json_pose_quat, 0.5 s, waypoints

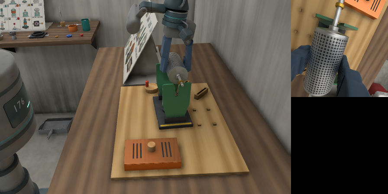R 640 21 1026, -16 -2 -99, -98 -7 16, 57. Base. Camera 569 -651 1362, 1 84 -55, 100 -3 -4
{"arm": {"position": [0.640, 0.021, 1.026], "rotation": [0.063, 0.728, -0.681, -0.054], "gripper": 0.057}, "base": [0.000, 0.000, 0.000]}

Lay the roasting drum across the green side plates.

{"arm": {"position": [0.632, 0.022, 1.018], "rotation": [0.066, 0.729, -0.679, -0.058], "gripper": 0.046}}
